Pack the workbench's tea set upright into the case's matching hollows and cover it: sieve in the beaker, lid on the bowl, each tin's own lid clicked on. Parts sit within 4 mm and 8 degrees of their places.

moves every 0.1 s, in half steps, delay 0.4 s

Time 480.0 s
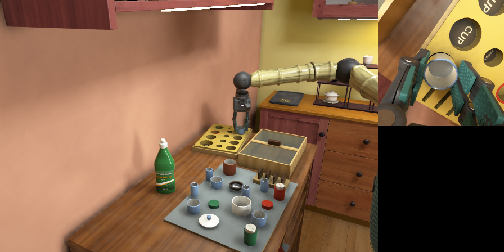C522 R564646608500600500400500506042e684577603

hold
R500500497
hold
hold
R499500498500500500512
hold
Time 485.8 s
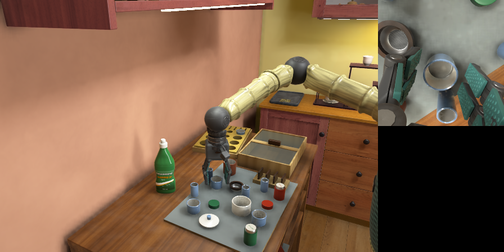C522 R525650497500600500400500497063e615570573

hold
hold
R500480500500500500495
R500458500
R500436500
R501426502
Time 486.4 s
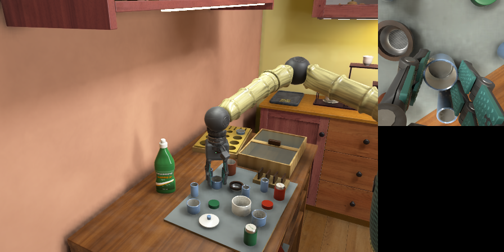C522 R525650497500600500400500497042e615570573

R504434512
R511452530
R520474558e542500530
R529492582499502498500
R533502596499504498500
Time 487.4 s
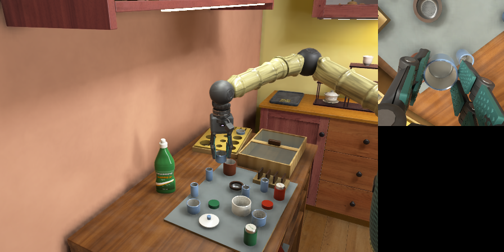C522 R531631515500600499400500499042e630562581

R535502602503504500500e569520532
R535504602500504500500
R535502602500504500500
R536502599
R536502599502502499500
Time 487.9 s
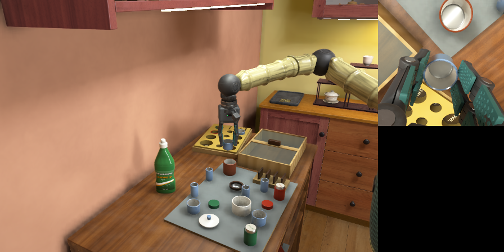C522 R541632543500600500400500501042e650566592

R535502602502502499500
R536504599
R534508591500502500500e546520512
R523518568
R514532543503502500500
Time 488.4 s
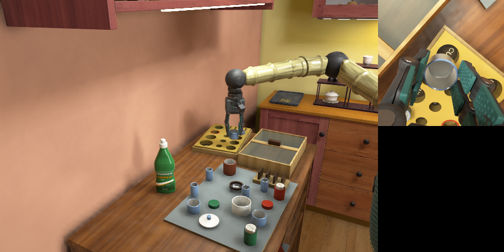C522 R551633571500600499400500504042e668569599

R506538518
R502534503
R500518500500500500500
hold
hold
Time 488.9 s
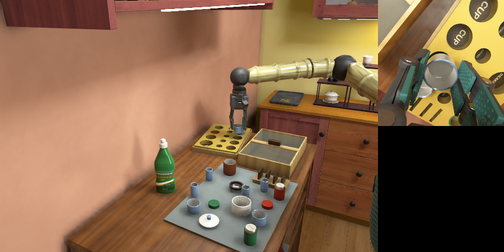C522 R559638593500600500400500506042e678574601

hold
hold
hold
R499498496
hold
hold
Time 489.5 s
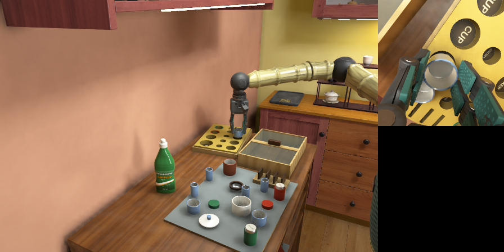C522 R559643594500600500400500506042e678576602

hold
R498504501
R498512501
R497520500
R499528498
R502528499
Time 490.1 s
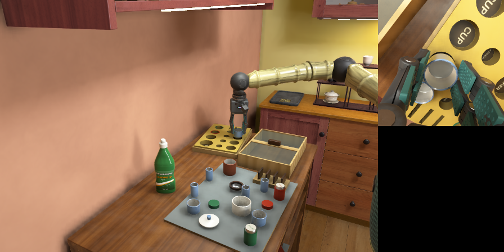C522 R559643594500600500400500506042e678576602

R500528497
R500528497
R499524496
hold
hold
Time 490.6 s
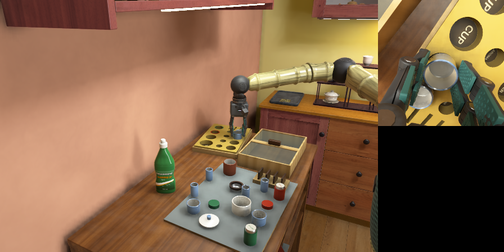C522 R559646594499600501400499507042e678577602

R498498497498500501511
hold
hold
hold
R502496499
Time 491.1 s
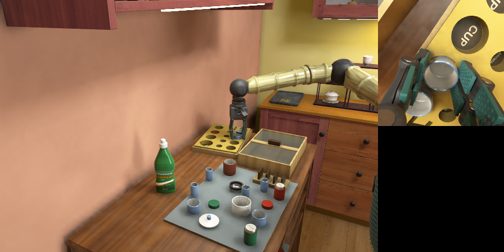C522 R559650594501600501400501506042e677578602

R500480497
R499458498500500500509
R498440497
R495436491e498484497
R489450473e489486496
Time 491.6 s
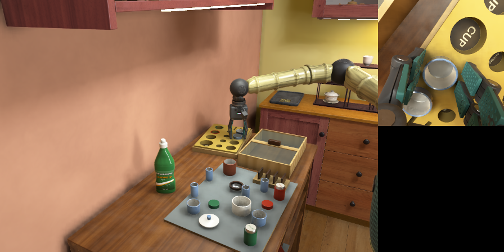C522 R559649594500600500400500506053e677578602

R480470452
R470488427
R461496406
R458500398
R458502398
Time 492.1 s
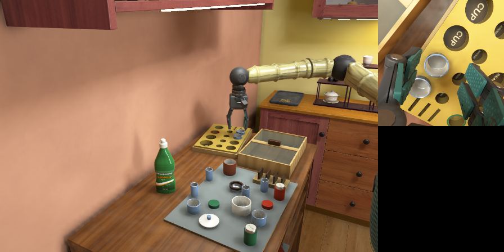C522 R557635590500600500400500506062e677574601

R459502400e437494481
R459500400e434494478
R456502400e428492473
R455500398500500500500e428490470
R458502398e428490468
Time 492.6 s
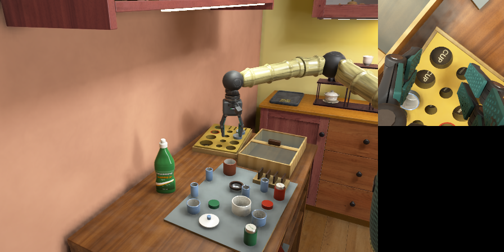C522 R546635564500600500400500506062e663569597

R459502400e429492465
R459502400
R458500398
R458500398
R458500398
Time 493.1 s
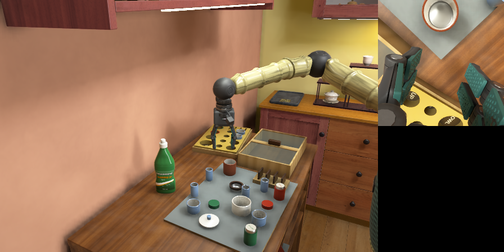C522 R534635536500600500400500506062e643566590

R459502400
R460500401e429502446
R460500401
R459502400
R458502398
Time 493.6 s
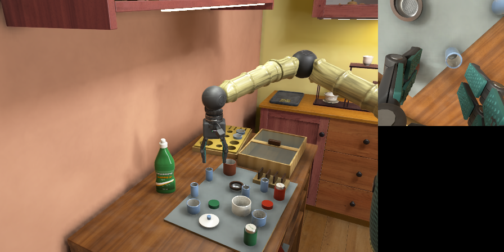C522 R522635508501600500400501506062e622564577

R457502401
R459502403
R462504407
R471516428
R481530454
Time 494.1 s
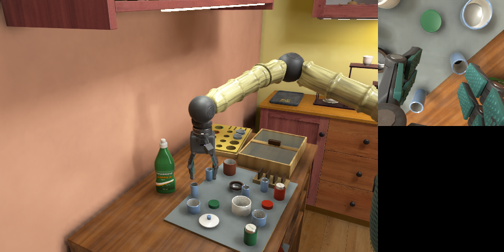C522 R511636481501600500400501506062e603563559

R491536479
R497534492
R500520500
hold
hold
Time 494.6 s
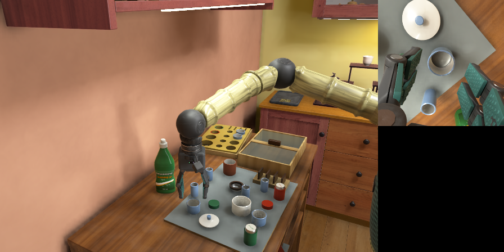C522 R502641461501600500400501506062e589565543

hold
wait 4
R502506503
R504514505
R502522503
R500528500
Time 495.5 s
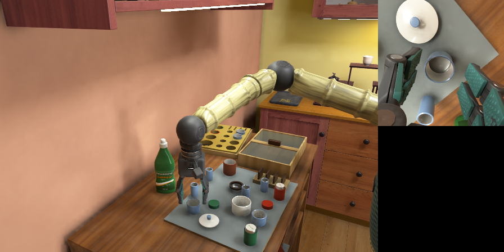C522 R502644461500600500400500506062e588568542

R499518498
R500506500
hold
R500500500500500500476
hold
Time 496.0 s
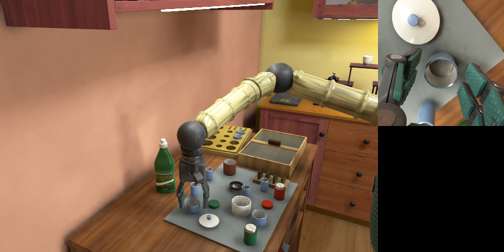C522 R503650462500600500400500506062e588570543

hold
hold
R500498500
R500498500500500500494
hold
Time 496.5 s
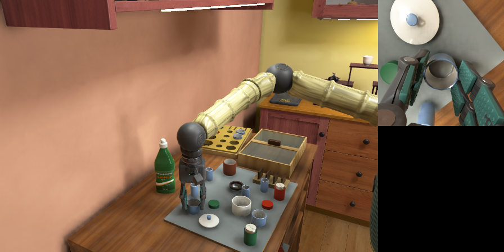C522 R503650462500600500400500506043e588570543

hold
R500476500
R501452502
R506438511
R513438526
R524450555
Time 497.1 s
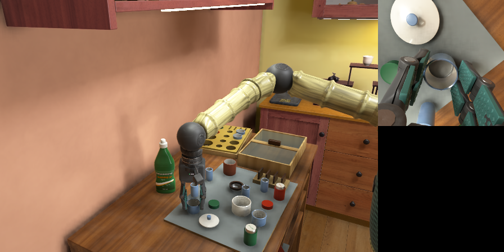C522 R503650462500600500400500506042e588570543

R535466582e552492566
R542482597e560502575
R542494602e566498573
R542496602
R542496602
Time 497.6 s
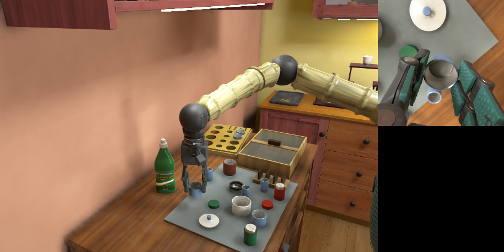C522 R505635468500600500400500506042e594562548

R544496603
R542498602
R542496602
R544498600
R544498600e573512550
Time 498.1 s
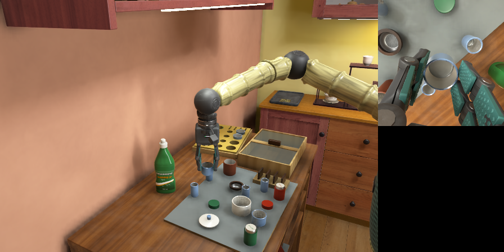C522 R517633496500600500400500506042e612562568

R544500600e573516547
R542502602
R542502602
R542500602
R541502600
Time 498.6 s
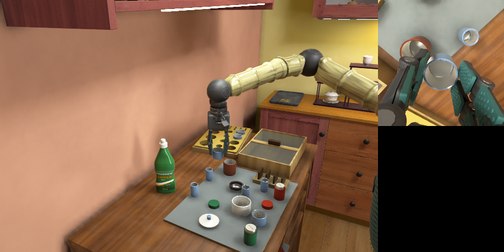C522 R529632524500600500400500506042e633564584

R542504602
R543502599e565516525
R541502597e564520523
R539506591
R529520569
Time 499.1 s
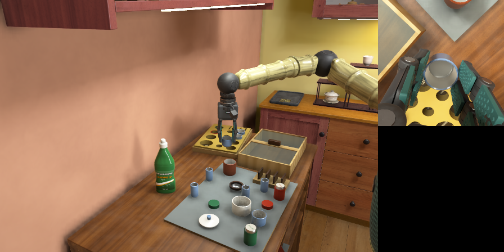C522 R541633553500600500400500506042e653567594

R518532545
R508538519
R504534505
R499520498
R499506498
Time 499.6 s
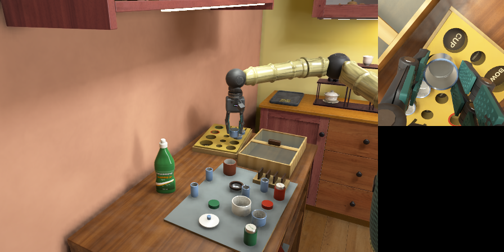C522 R552635578500600499400500506042e670572600

hold
R500498497
hold
hold
hold
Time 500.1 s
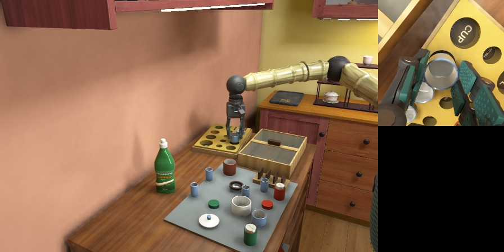C522 R553643581500600500400500506042e671574600

R498498497
hold
R500498497
hold
hold
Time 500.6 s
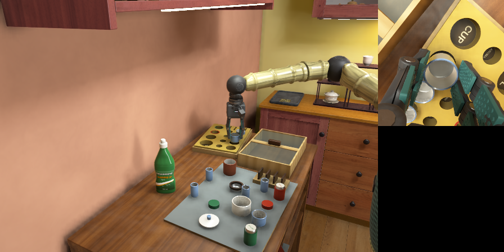C522 R553643581500600500400500506042e671574600

R498504501
R498510501
R500520500
R500526500
R500526500
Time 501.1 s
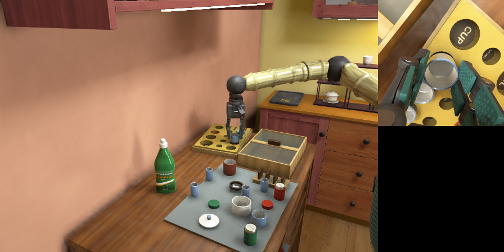C522 R553643580500600500400500506042e670574600

R499522498
hold
R502502499
hold
hold
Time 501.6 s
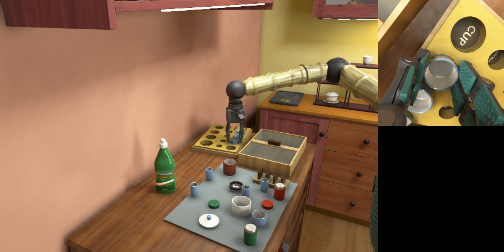C522 R553649581500600500400500506042e670576601

hold
hold
R500500500
hold
hold
R500500500500500500511
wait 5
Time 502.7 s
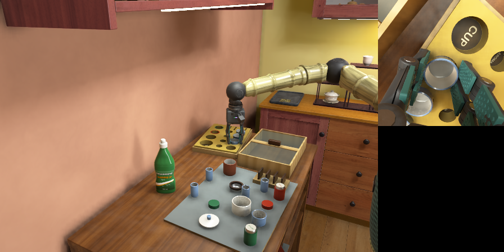C522 R553650581500600500400500506042e670577601

R499488498
R499470498
R500450497500500500509
R501434494e505478496
R499438480e502480496
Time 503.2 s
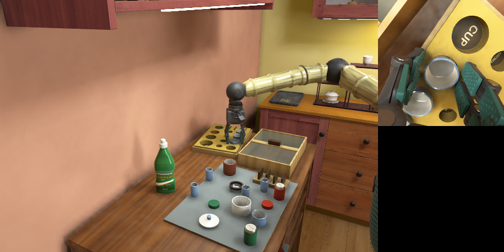C522 R553650581500600500400501506053e670577601

R499458457500498500500e493482495
R499478432500496500500e485486494
R499490406500494500500e479490493
R501496392500494500500
R500498388500492500500
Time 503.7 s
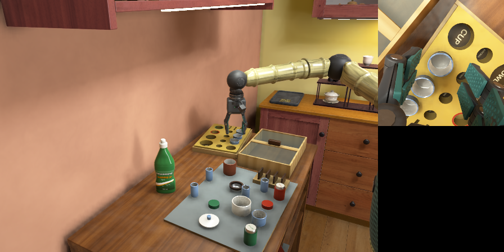C522 R553636578500600500400500506062e671572600

R500498390500492500500
R500498388499492498500
R500498388499490498500e451490483
R500498388499490498500
R500498390497490500500
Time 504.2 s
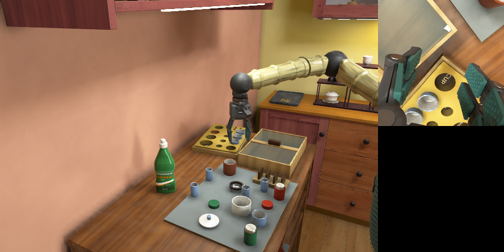C522 R553634551500600501400500500062e664568598

R500496390498490501500
R501498389500490500500
R501498389499490498500e433492467
R500498390497490500500
R499498393498490501500
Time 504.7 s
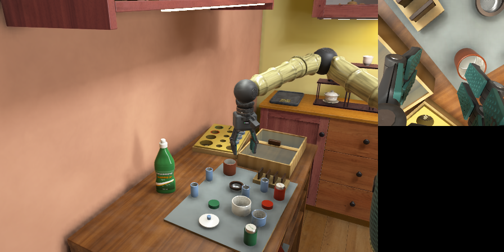C522 R553633523500600500400500492062e650564592

R500498390500490500500
R500498388500490500500
R500498388498492501500
R500498390497492500500e430492441
R499498393499492498500e430496438
